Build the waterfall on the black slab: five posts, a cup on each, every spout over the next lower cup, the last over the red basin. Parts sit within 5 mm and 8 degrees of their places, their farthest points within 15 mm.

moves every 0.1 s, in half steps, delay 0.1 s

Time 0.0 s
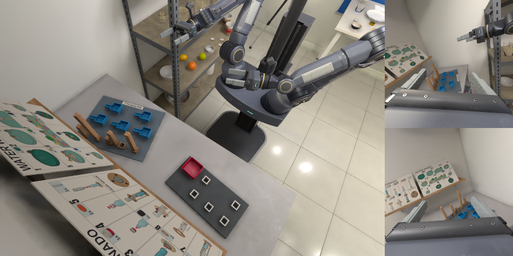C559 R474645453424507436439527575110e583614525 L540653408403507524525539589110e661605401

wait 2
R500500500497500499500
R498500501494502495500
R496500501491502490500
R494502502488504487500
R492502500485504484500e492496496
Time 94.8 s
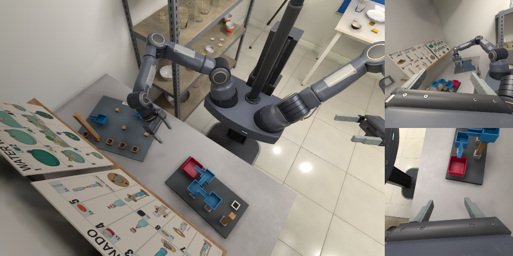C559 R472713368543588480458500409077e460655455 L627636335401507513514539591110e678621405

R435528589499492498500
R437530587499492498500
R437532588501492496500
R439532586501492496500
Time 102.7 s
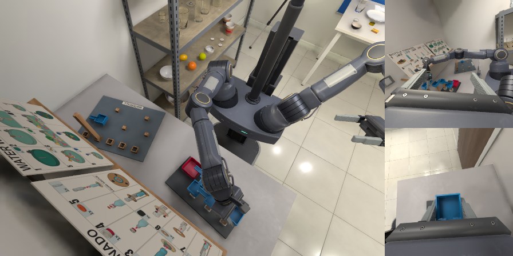C559 R546698274542583464435500424052e510660372 L627636335401507513514539591110e678621406

hold
R497498505
hold
R497496505
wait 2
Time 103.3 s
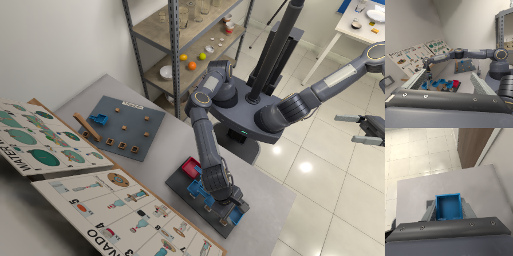C559 R545698274542583464435500424052e509660372 L627636335401507513514539591110e678621406

R501508504499502498500
R501514504
R501518502
R501516502
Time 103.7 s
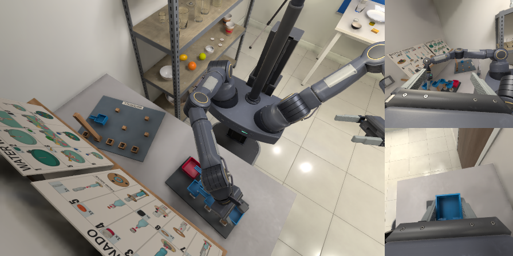C559 R546699274542583464434500425052e508661372 L627636335401507513514539591110e678621406

R501520502
R499522503
R499526503
R499528504
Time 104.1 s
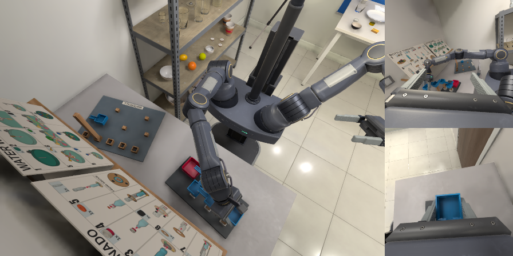C559 R546703274542583463434500425052e507662372 L627636335401507513514539591110e678621406

R501524504
hold
hold
R501514502
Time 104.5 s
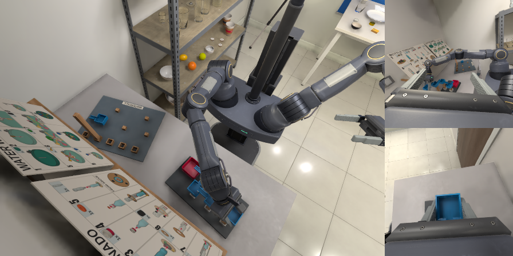C559 R546704274542582462434500425052e506663373 L627636336401507513514539591110e678621405

R501504502503500501516
R501502502
hold
hold
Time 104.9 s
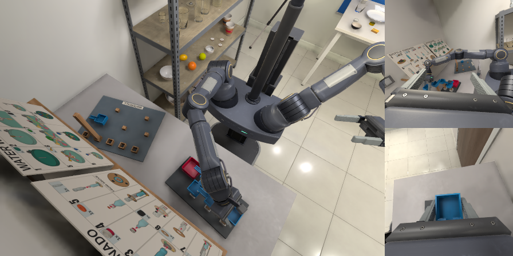C559 R546704274542583463434500425064e506663372 L627636335401507513514539591110e678621405

R501492504
R497476505
R494458508
R492446509
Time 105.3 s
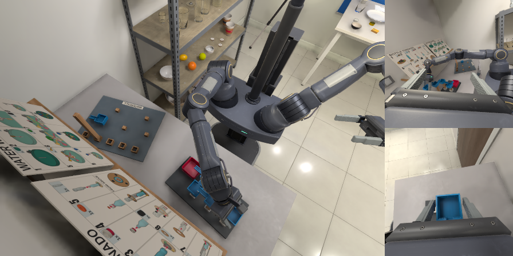C559 R545702274542583463434500425068e507662372 L627636335401507513514539591110e678621406

R490444509
R482454516
R470468526503500501480e483474518
R447480539503504503500
